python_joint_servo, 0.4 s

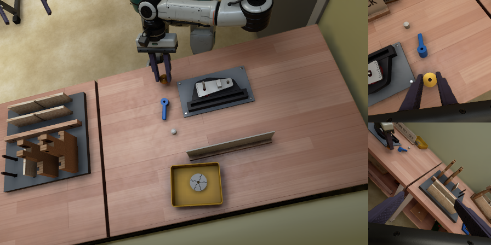R joints -11 53 73 128 -73 101 -41, 333 -397 235, 71 44 -54, 69 -60 42, 128. L joints 93 27 -90 122 -111 93 98, 431 70 49, 40 2 -92, 6 -100 0, 32. Torso joints 249. Base. Camera 867 347 867, -31 -19 -93, -17 97 -14
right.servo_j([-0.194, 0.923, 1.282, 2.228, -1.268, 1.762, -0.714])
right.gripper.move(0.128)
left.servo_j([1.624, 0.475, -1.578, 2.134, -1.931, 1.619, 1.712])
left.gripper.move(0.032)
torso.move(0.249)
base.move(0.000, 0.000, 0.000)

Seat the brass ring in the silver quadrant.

left.servo_j([1.697, 0.714, -1.487, 2.185, -1.812, 1.650, 1.554])
left.gripper.move(0.023)
